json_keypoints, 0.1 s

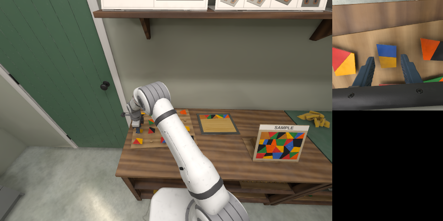R 571 369 822, 0 0 -100, 100 4 0, 45. Base. Camera 6 153 1568, 72 2 -70, 3 -100 0
{"arm": {"points": [570.8, 369.1, 942.3, 538.4, 368.1, 822.3, 602.9, 370.7, 822.3]}, "base": [0.0, 0.0, 0.000]}

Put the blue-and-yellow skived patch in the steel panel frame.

{"arm": {"points": [570.9, 369.0, 932.1, 538.5, 368.1, 812.1, 603.1, 370.7, 812.0]}, "base": [0.1, 0.0, 0.000]}
